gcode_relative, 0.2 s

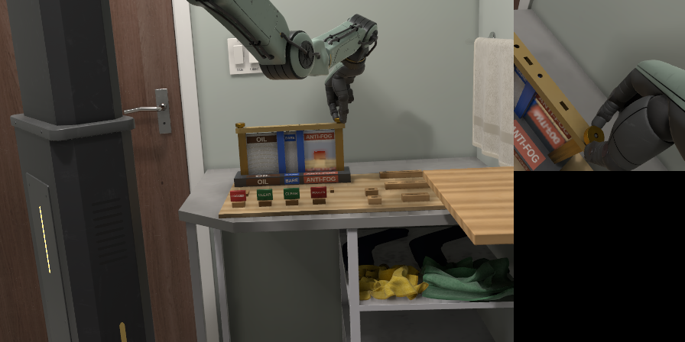R 733 342 197, 1 0 -100, 33 94 0, 9, tips 17 35 149, 22 74 150, 8 54 84, -13 50 75. Base. Camera -390 -937 444, 53 82 -23, 83 -56 -7

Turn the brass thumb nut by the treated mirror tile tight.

M100 (thumb) -3.0 -17.5 4.0
M100 (index) -2.5 16.2 4.0
